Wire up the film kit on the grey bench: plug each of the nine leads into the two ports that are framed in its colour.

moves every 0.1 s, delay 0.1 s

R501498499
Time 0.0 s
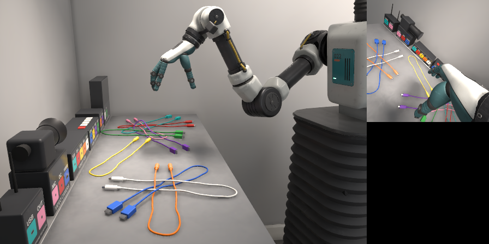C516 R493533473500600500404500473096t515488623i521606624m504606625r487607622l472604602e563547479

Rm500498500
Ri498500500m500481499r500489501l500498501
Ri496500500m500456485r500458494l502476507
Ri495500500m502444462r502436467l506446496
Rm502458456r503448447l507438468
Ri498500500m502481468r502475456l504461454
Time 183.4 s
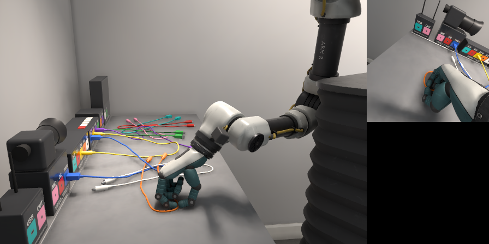C516 R496589390500597476400500500000t518537606i520551608m506544574r490540566l478539559e591545442

Rt500504500i500496499
hold
Rt500500499i500499499
Rt502513492i503487490m500500498r500500499l501501499
Rt504525481i506477479m500500497r500500497l501501498
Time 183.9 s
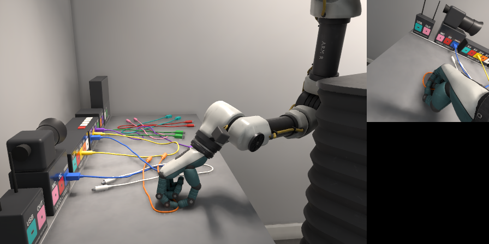C516 R496589390500597476400500500000t518538606i519551608m506544574r490540566l478539559e591545442

Rt506532473i508472470m500500497l501501497
R501498499m500500497r500500497
R501495499m500500497r500500497l501500498
R500491499m500500497l500500498
R500486499t506527476i508472473m500500497r500500497l500500498
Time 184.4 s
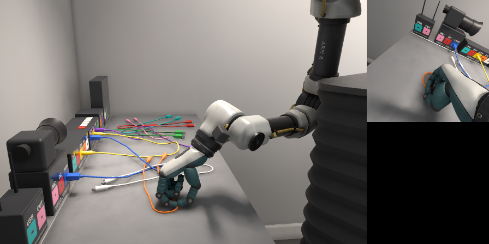C516 R496588390500597476400500500000t517541607i519553609m507544569r490540561l479540555e591544442

R500481499t505524480i507474477m500500497l500500498
R500480499t504521484i506477481m500500497r500501497l500501498
R500482499t503517488i505480485m500500497r500501497l500501498
R500486499500499500500t503515489i504482486m500500497l500501498
R500492499i504482486m500500497r500501498l500501498
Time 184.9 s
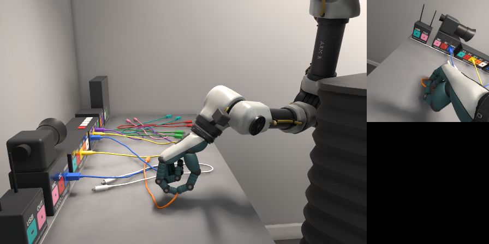C516 R496579390500597476400500500000t517540607i519552609m507544564r490541557l478541552e589544443

R500497499m500501498
Rr500502499
hold
R500497499
R499492498500499500500
R497484497500498500500
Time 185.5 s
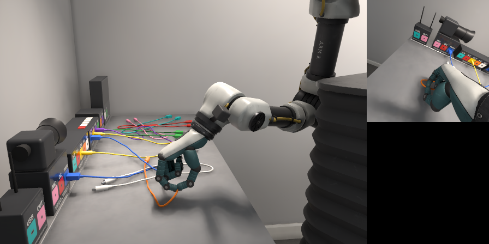C516 R496578390500597476400500499000t517539607i519552609m507545562r490543556l478542551e588544444

R494472497500496500500
R492463496500494500500
R491457496500492500500
R490453495500492500500
R490452495501492500500
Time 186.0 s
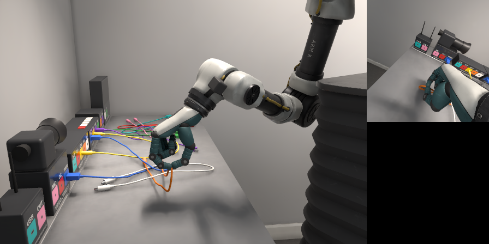C516 R492561389502597476401500489000t517539607i519551609m507545562r490543556l478542551e574542450

R490453495501492500500
R490453495500492500500
R490454494500491499500
R489455494500490499500
R488457494500489500500
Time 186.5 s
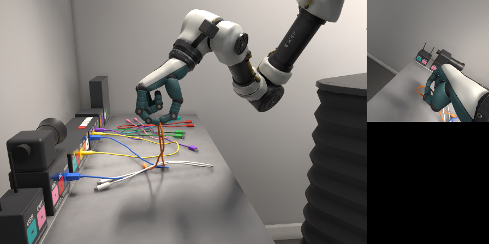C516 R487536387507597477404500474000t517539607i519551609m507545562r490543556l478542551e548528460

R487458493499488500500t503518487i504481484
R487458493499487500500t503517488i504482486
R488459493500487500500t503518487i504481484
R488461493500488500500i504481485
R489464493499489500500t503517488i504482486
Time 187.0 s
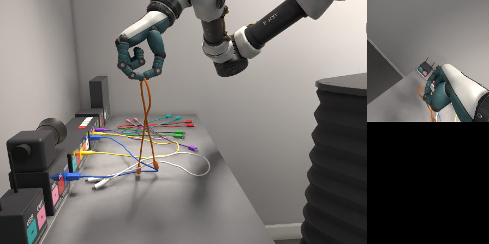C516 R480514385511597479412500453000t517539607i519551609m507545562r490543556l478542551e530507466

R490468493499490500500
R491470495500491500500
R491472495500492500500t503520486i505480483
R492473495500492500500t504523483i506477480
R493473495500492500500t505525479i507475476
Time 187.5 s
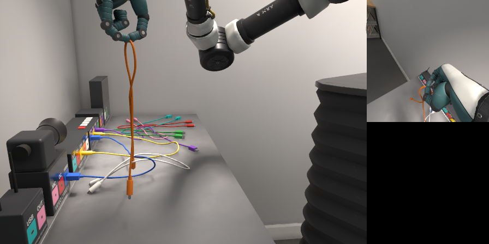C516 R474499382515597481421500438000t517539607i519551609m507545562r490543556l478542551e520505455

R493474496500492500500t505528476i507473473
R494476496500493501500t506530473i508472470
R496481497500495501500t505527477i507473474r499501499
R498487498500497500500t504524481i506476478m500501498r499501498l500501499
R499493499t503520485i505478482
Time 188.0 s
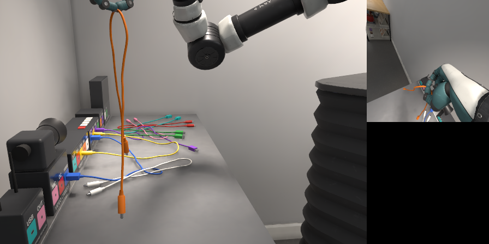C516 R471487381517597483430500429000t517540607i519552609m507545562r490543556l478542551e514502444

Rt503516488i504482486r500501499
R502498499m500500501
Rt503517488r500500501
Rl501499501
hold
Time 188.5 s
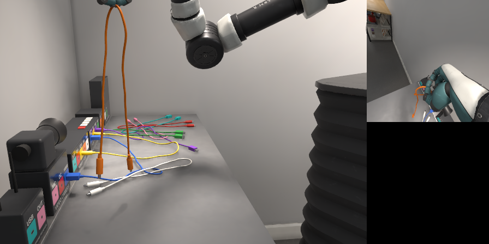C516 R470487381517597483430500428000t517539607i519551609m507546562r490544555l478543550e514502443

hold
R502498500
hold
hold
Rm500499501
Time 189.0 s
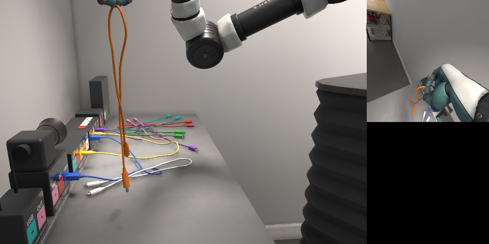C516 R470487381517597483430500429000t517539607i519551609m507546562r490543556l478542551e514502444

hold
hold
hold
hold
hold
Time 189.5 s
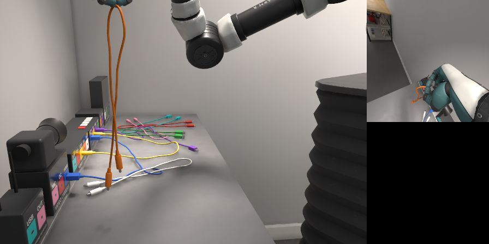C516 R470487381517597483430500429000t517539607i519551609m507545563r490543556l478542551e514502444

hold
hold
hold
hold
hold
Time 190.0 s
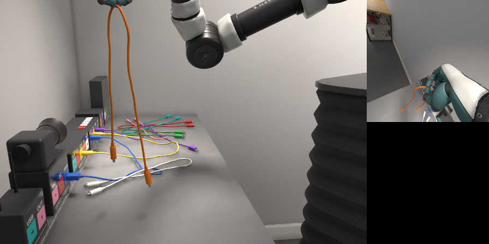C516 R470487381517597483430500429000t517539607i519551609m507545563r490543556l478542551e514502444

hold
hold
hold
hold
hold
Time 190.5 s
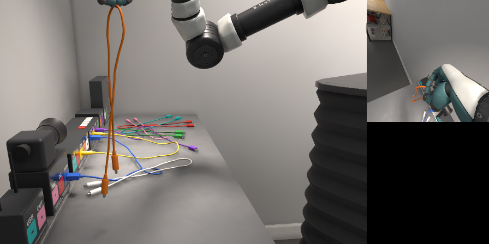C516 R470487381517597483430500429000t517539607i519551609m507545563r490543556l478542551e514502444

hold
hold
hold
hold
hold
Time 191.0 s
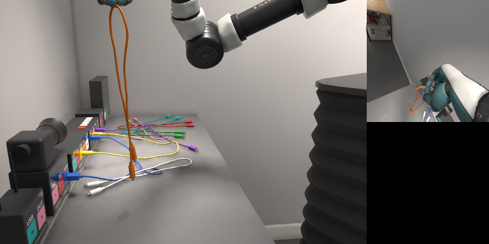C516 R470487381517597483430500429000t517539607i519551609m507545563r490543556l478542551e514502444

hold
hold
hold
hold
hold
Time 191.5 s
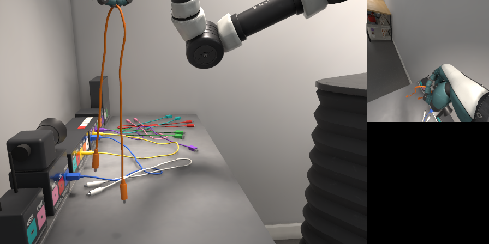C516 R470487381517597483430500429000t517539607i519551609m507545563r490543556l478542551e514502444

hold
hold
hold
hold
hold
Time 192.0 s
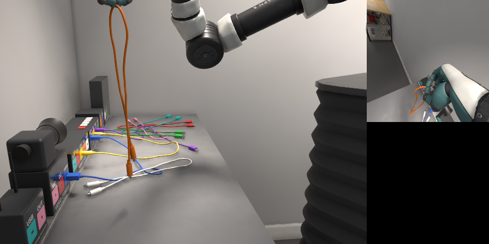C516 R470487381517597483430500429000t517539607i519551609m507545563r490543556l478542551e514502444

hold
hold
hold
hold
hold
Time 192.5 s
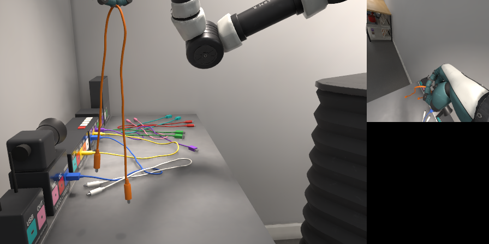C516 R470487381517597483430500429000t517539607i519551609m507545563r490543556l478542551e514502444

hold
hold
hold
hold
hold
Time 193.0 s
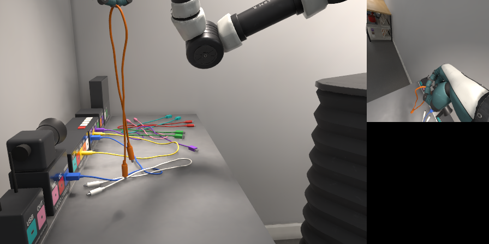C516 R470487381517597483430500429000t517539607i519551609m507545563r490543556l478542551e514502444

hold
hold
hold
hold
B496499500
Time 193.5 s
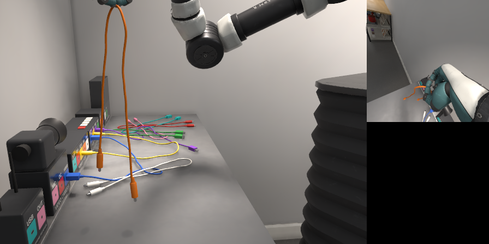C516 R470487381517597483430500429000t517539607i519551609m507545563r490543556l478542551e514502444

B488496501
R503497501 B478494501
B470491500
B462489500
B455487501
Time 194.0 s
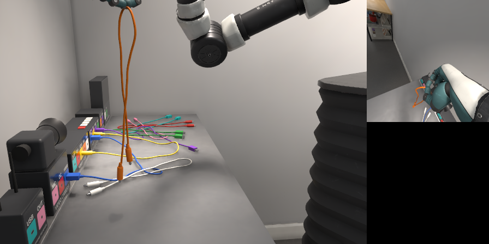C516 R477486389517597483430500428000t517539607i519551609m507545563r490543556l478542551e522501456

B450486501
B447484501
B445484501
B445484501
B447485501
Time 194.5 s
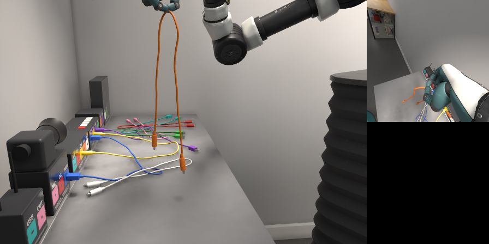C516 R495486413518597483430500428000t517539607i519551609m507545563r490543556l478542551e540501479

B449485501
B454486501
B460488501
B467491501
B475493501
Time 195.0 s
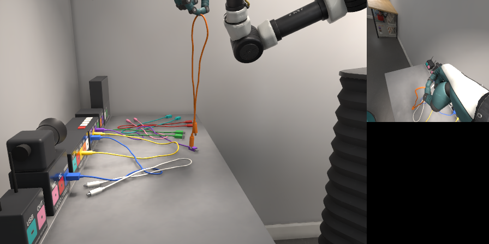C516 R511486434517597483431500428000t517539607i519551609m507545563r490543556l478542551e554502498

R499499495501499500500 B484495500
hold
R498500497
hold
hold
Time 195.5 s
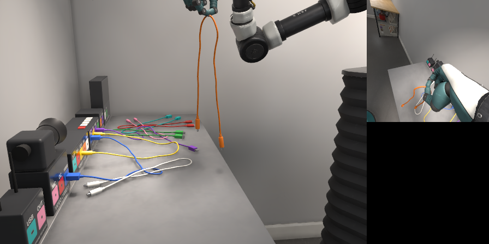C516 R514486438518597484431500427000t517539607i519551609m507545563r490543556l478542551e557502500

hold
hold
hold
hold
hold
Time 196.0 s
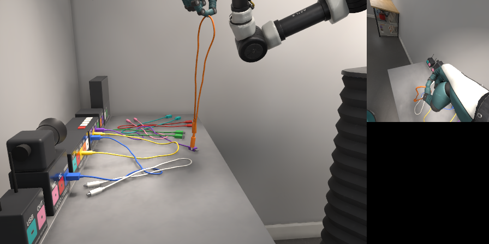C516 R514486438518597484431500427000t517539607i519551609m507545563r490543556l478542551e557502501

hold
hold
hold
hold
hold
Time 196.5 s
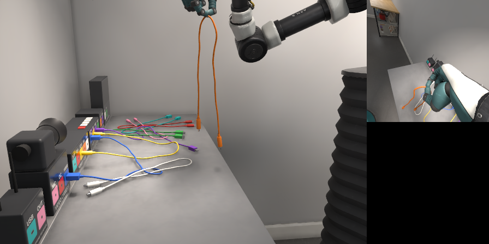C516 R514486438518597484431500427000t517539607i519551609m507545563r490543556l478542551e557502501

hold
R503498494497501504500
R505499487493503508500
R508500478490505512500
R509500470489507515500
